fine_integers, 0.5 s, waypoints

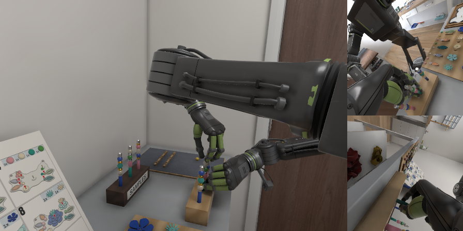R 482 248 70, 46 81 -37, -87 49 1, 0, tips 16 36 124, 17 56 126, 7 45 63, -10 43 56, -22 42 51. L 486 249 157, -1 0 -100, 87 49 -1, 13, tips 15 -33 124, 24 -60 125, 6 -63 125, -10 -42 57, -22 -41 51. Base. Camera -65 479 404, 95 -22 -21, -22 -97 3
48182,24797,6957,-10091,17428,6934,0,1573,3562,12432,1700,5577,12566,673,4454,6293,-1048,4289,5568,-2206,4172,5092,48560,24897,15690,-15816,-27071,82,1349,1500,-3278,12404,2427,-5956,12456,566,-6299,12522,-1042,-4233,5723,-2182,-4118,5137,0,0,0

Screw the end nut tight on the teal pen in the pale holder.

48222,24748,6919,-10096,17433,6909,0,1721,4912,12008,1841,4158,12035,670,4453,6278,-1025,4269,5571,-2164,4177,5106,48343,25031,15568,-1326,-31335,-26,1990,1514,-2956,12406,2374,-6455,12506,666,-6469,12523,-1037,-4164,6279,-2129,-3930,5642,11,-18,-1
